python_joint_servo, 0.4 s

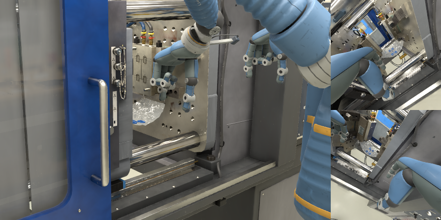R joints 163 19 33 141 81 38 -72, 488 -146 1337, 0 0 -100, 100 0 0, 73, tips 27 7 198, 26 144 200, 11 70 120, -18 65 107. L joints 144 36 35 133 60 50 -83, 592 219 1283, 9 7 -99, -99 10 -8, 67, tips 27 -8 198, 27 -132 200, 10 -70 120, -18 -64 107. Torso joints 512. Camera -460 1254 1651, 70 -66 -27, -69 -73 2
right.servo_j([2.849, 0.329, 0.576, 2.458, 1.416, 0.656, -1.252])
right.gripper.move(0.073)
right.move_thumb(0.027, 0.007, 0.198)
right.move_index(0.026, 0.144, 0.200)
right.move_middle(0.011, 0.070, 0.120)
right.move_ring(-0.018, 0.065, 0.107)
left.servo_j([2.512, 0.635, 0.604, 2.326, 1.041, 0.867, -1.457])
left.gripper.move(0.067)
left.move_thumb(0.027, -0.008, 0.198)
left.move_index(0.027, -0.132, 0.200)
left.move_middle(0.010, -0.070, 0.120)
left.move_ring(-0.018, -0.064, 0.107)
torso.move(0.512)

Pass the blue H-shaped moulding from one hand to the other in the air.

right.servo_j([2.851, 0.332, 0.576, 2.459, 1.417, 0.655, -1.253])
right.gripper.move(0.048)
right.move_thumb(0.027, 0.024, 0.198)
right.move_index(0.026, 0.124, 0.200)
right.move_middle(0.010, 0.070, 0.120)
left.servo_j([2.304, 0.496, 0.681, 2.144, 0.830, 0.850, -1.366])
left.gripper.move(0.042)
left.move_thumb(0.027, -0.026, 0.198)
left.move_index(0.027, -0.113, 0.200)
left.move_middle(0.011, -0.070, 0.120)
left.move_ring(-0.018, -0.065, 0.107)
